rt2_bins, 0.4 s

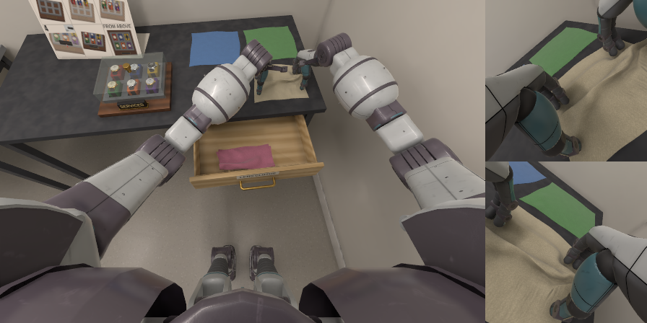R 808 -261 861, 2 0 -100, 99 17 2, 78, tips 22 8 153, 30 106 155, 6 107 154. L 776 -77 861, 3 -1 -100, -100 9 -3, 68, tips 22 -12 153, 30 -101 154, 6 -101 154. Base. Head 0 66. Camera 91 0 1522, 41 0 -91, 0 -100 0

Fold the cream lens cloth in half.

0 123 127 128 128 128 128 53 128 123 127 128 132 128 128 132 128 124 128 128 128 128 128 75 128 133 128 128 124 128 128 124 128 128 128 128 128 128
